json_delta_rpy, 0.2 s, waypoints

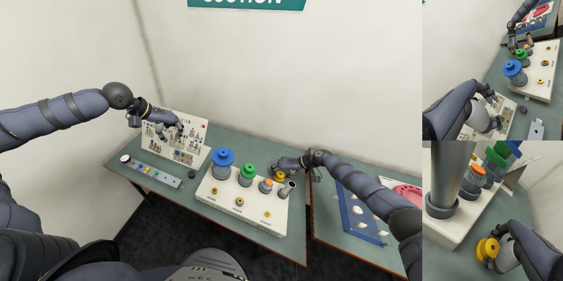R 574 -276 796, 0 0 -100, 23 97 0, 37, tips 15 20 125, 24 72 126, 6 72 126, -10 40 66, -21 39 59. L 480 240 1080, 0 0 -100, -64 77 0, 34, tips 15 -22 125, 24 -71 125, 7 -71 126, -10 -41 65, -21 -39 60. Base. Camera 129 15 1472, 67 13 -73, 19 -98 0

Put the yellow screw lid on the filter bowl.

{"right": {"position": {"x": 0.0, "y": -0.1, "z": 0.0}, "grip": 0.23, "thumb": {"thumb_x": 0.5, "thumb_y": 5.4, "thumb_z": -1.0}, "index": {"index_x": -0.1, "index_y": -2.8, "index_z": -0.1}, "middle": {"middle_x": 0.0, "middle_y": -2.7, "middle_z": -0.2}, "ring": {"ring_x": -0.1, "ring_y": 0.2, "ring_z": -0.4}, "little": {"little_x": -0.3, "little_y": 0.5, "little_z": -0.2}}, "left": {"position": {"x": -0.1, "y": 0.0, "z": 0.1}, "thumb": {"thumb_x": 0.1, "thumb_y": 0.1, "thumb_z": 0.0}, "index": {"index_x": 0.0, "index_y": -0.1, "index_z": 0.0}, "middle": {"middle_x": 0.0, "middle_y": -0.1, "middle_z": 0.0}, "ring": {"ring_x": 0.0, "ring_y": 0.4, "ring_z": -0.6}, "little": {"little_x": 0.3, "little_y": -0.1, "little_z": 0.1}}}
